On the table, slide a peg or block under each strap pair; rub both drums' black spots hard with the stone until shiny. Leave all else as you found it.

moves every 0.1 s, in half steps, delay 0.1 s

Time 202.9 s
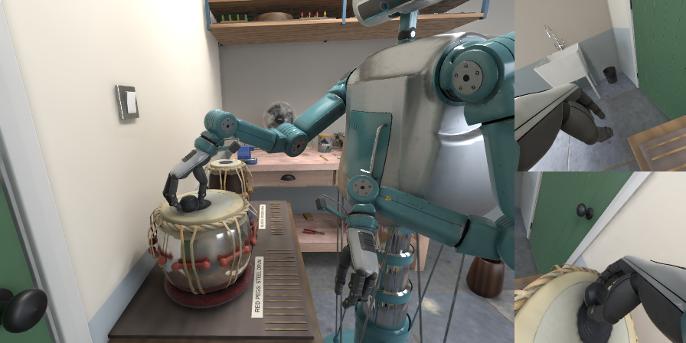C516 R458562402499600499413498451042t510518624i521574625m503574625e529538466 L541597358466594496488500599011t515471625i515435626m506456574e615562347

R471520592
R424520552
R411520487
R432520454
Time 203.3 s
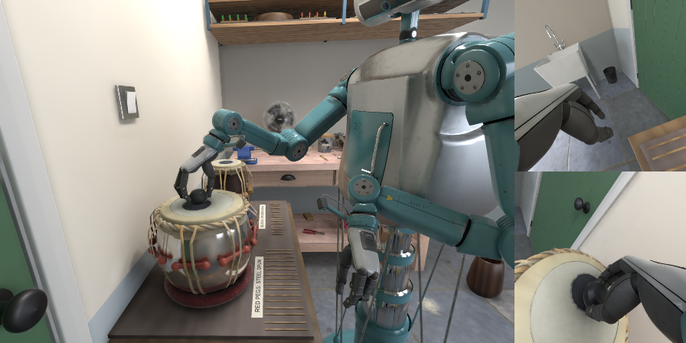C516 R452562414500600499413499451042t512517624i521574625m503573625e525533468 L542597358466594496488500599011t515471625i515435626m506456574e615562347

R467520468
hold
hold
R497520501
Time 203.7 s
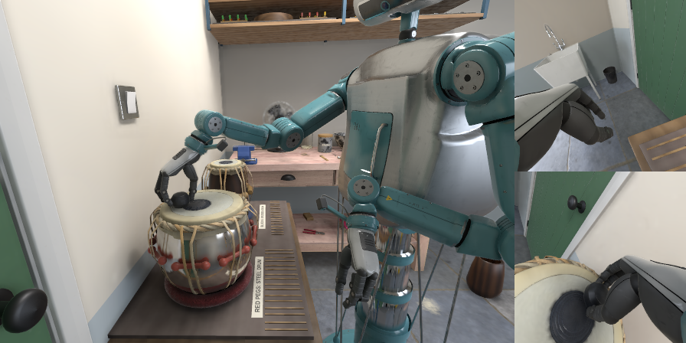C516 R446562408500600499413499451042t511517624i521573625m503573625e523528464 L542597358466594496488500599011t515471625i515435626m506456574e615562347

hold
hold
R505520498
R536520473
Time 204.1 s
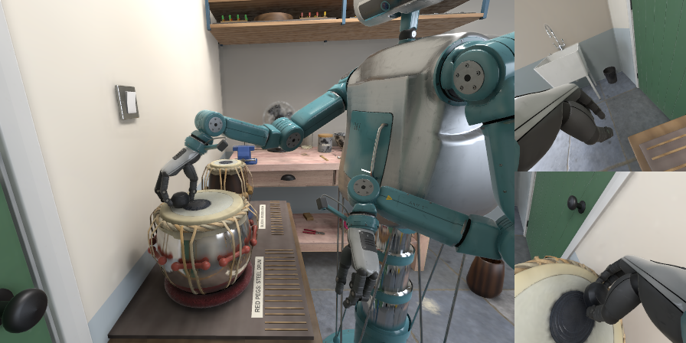C516 R446562408499600499413499451042t511517624i521573625m503573625e523528464 L542597358466594496488500599011t515471625i515435626m506456574e615562347

R572520459
R589518496
R577518555
R516520592
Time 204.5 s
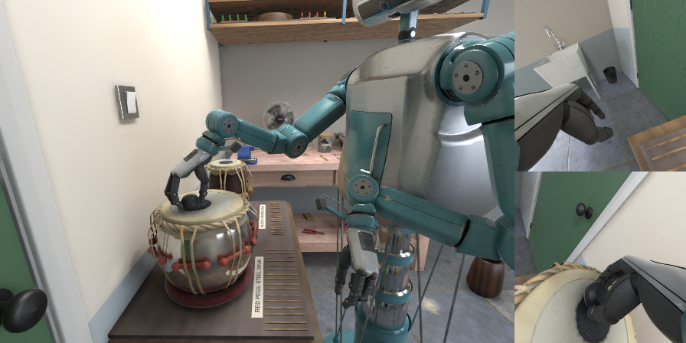C516 R459562405499600499413498451041t510518624i521574625m503574625e530540468 L542597358466594496488500599011t515471625i515435626m506456574e615562347

R455520588
R421520532
R426520469
R482520429
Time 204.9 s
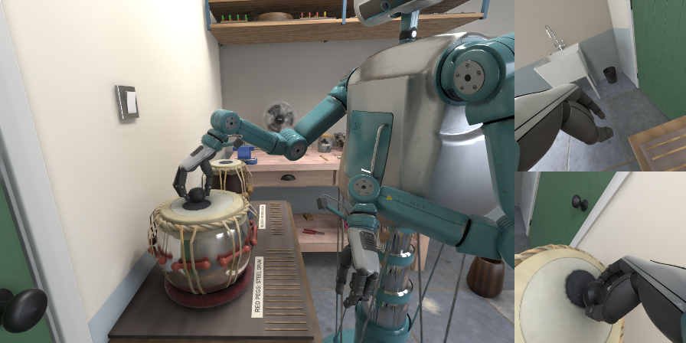C516 R451562416500600499413499451042t512517624i521573625m503573625e525533469 L542597358466594496488500599011t515471625i515435626m506456574e615562347

R543520427
R585520475
R590518534t509541486m502486496
R541518582
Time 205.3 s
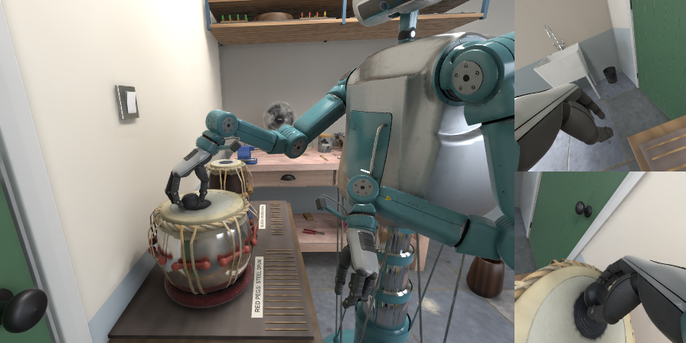C516 R459562406499600499413498452041t510518624i521574625m503574625e531540468 L541597358466594496488500599011t515471625i515435626m506456574e615562347

R483520590
R433520547
R417520487
R459520435
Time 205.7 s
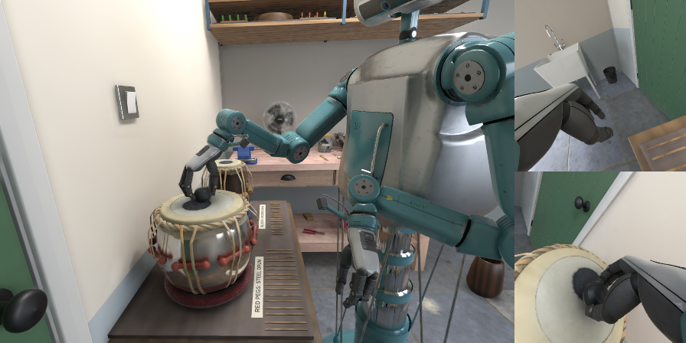C516 R454562417500600499413499451042t513517624i521574625m504573625e527537471 L542597358466594496488500599011t515471625i515435626m506456574e615562347

R518520415
R574518447
R597518505
R559518563
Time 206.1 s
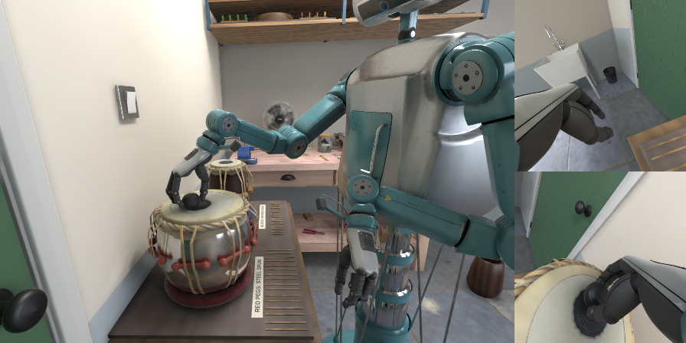C516 R459562405499600499413499452042t511518624i521574625m504574625e531540467 L541597358466594496488500599011t515471625i515435626m506456574e615562347

R500520588
R440520556
R412520500
R443520442
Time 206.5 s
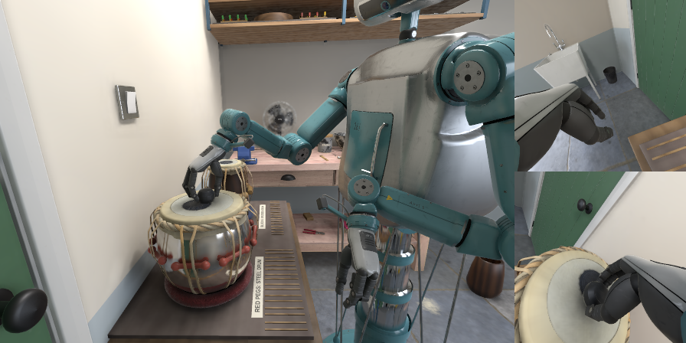C516 R460562416499600499413499451042t513517624i521574625m504573625e531542473 L542597358466594496488500599011t515471625i515435626m506456574e615562347

R501520415
R563518443
R591518497
R555518558
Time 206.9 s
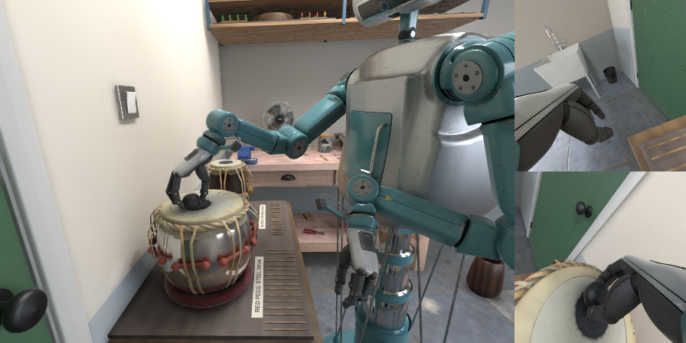C516 R459562404499600499413499452042t511518624i521574625m504574625e531540465 L541597358466594496488500599011t515471625i515435626m506456574e615562347

R493520585
R435520552
R412520494
R449520437
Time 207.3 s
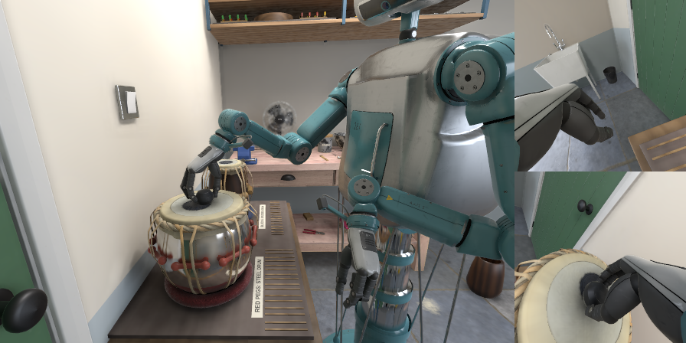C516 R457562413499600499413499451042t513517624i521574625m504573625e528537469 L542597358466594496488500599011t515471625i515435626m506456574e615562347

R508518417
R563518458
R583518519
R535518571
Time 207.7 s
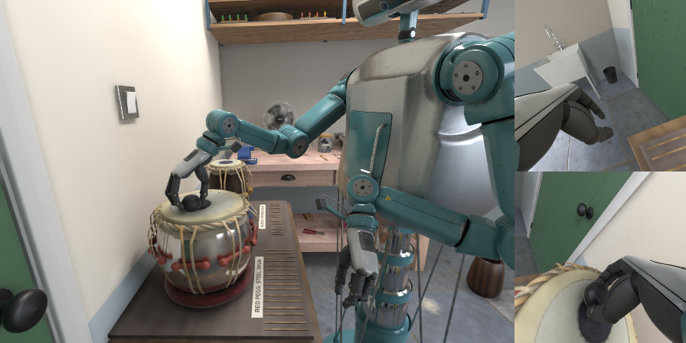C516 R459562403499600499413499451042t511518624i521574625m504574625e531540465 L541597358466594496488500599011t515471625i515435626m506456574e615562347

R468518582
R419520537
R414520478
R470520433
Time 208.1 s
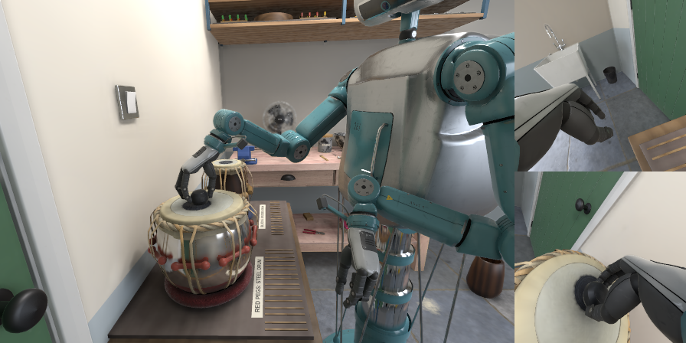C516 R453562412500600499413499451042t513517624i521574625m504573625e526534466 L542597358466594496488500599011t515471625i515435626m506456574e615562347

R534520427
R574518481
R571518549
R514520587
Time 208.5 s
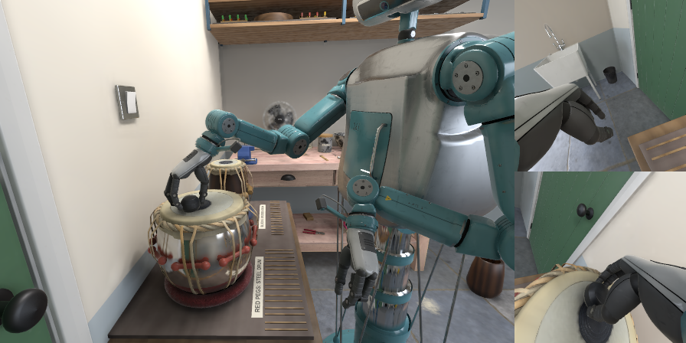C516 R459562404499600499413498451042t511518624i521574625m504574625e531540465 L541597358466594496488500599011t515471625i515435626m506456574e615562347

R451520582
R417520526
R416520468
R447520458
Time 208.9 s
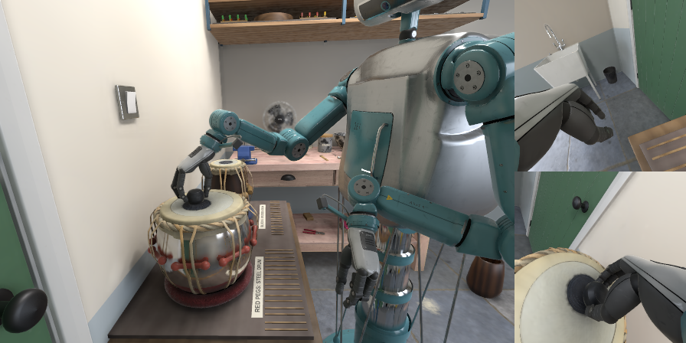C516 R452562414499600499413499451042t513517624i521574625m504573625e527536469 L542597358466594496488500599011t515471625i515435626m506456574e615562347

R479520481
hold
hold
hold
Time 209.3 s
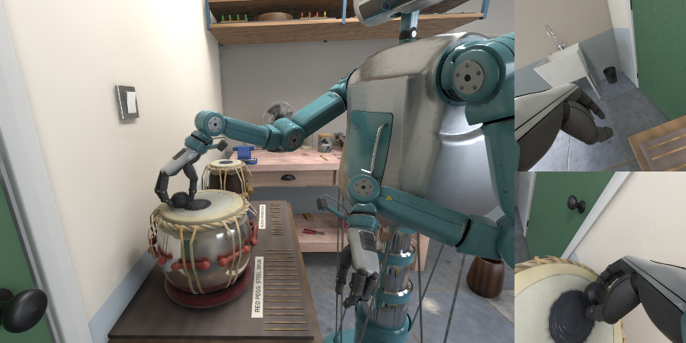C516 R446562408499600499413499451042t512517624i521573625m504573625e523529463 L542597358466594496488500599011t515471625i515435626m506456574e615562347

R520520488
R556520461
R583518474
R587518531
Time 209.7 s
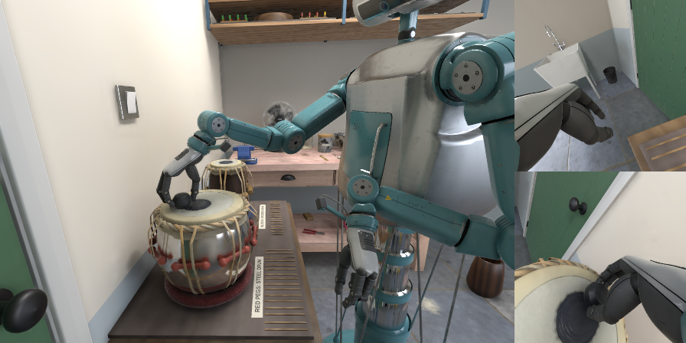C516 R452562404499600499413498452042t510518623i521574625m504574625e528535462 L541597358466594496488500599011t515471625i515435626m506456574e615562347

R544520579
R477520594
R430520552
R421520482
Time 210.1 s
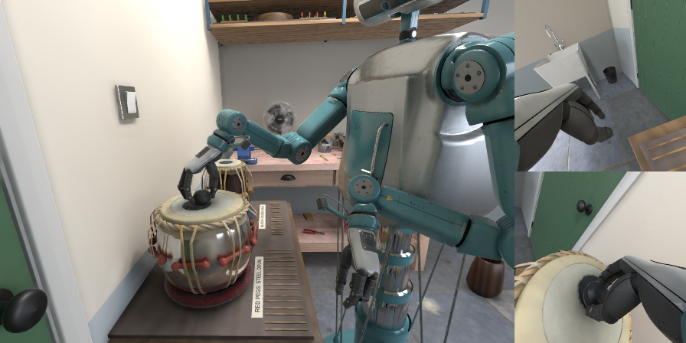C516 R458562414499600498413498451042t513517624i521574625m504574625e530541471 L542597358466594496488500599011t515471625i515435626m506456574e615562347

R467520436
R539520432
R580518475
R582518542
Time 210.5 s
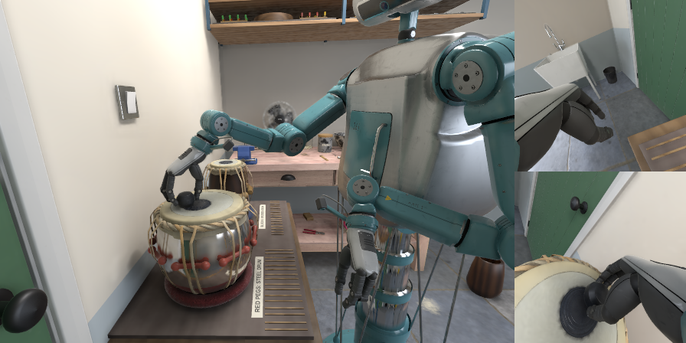C516 R454562406499600499413499452042t510518624i521574625m504574625e529537464 L541597358466594496488500599011t515471625i515435626m506456574e615562347

R531518581
R462520577
R427520528
R439520459
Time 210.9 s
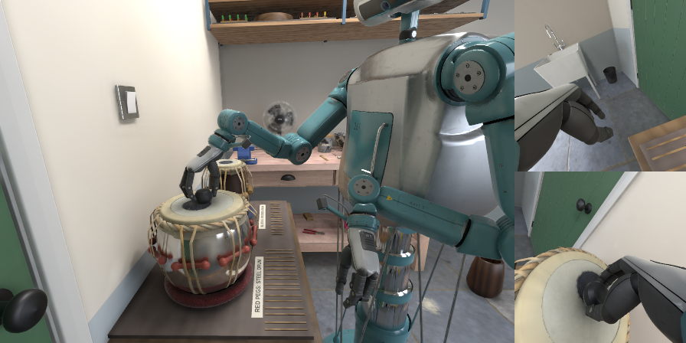C516 R458562416499600499413498451042t513517624i521574625m504574625e531541472 L542597358466594496488500599011t515471625i515435626m506456574e615562347

R493520424
R559518435
R587518491
R569518559
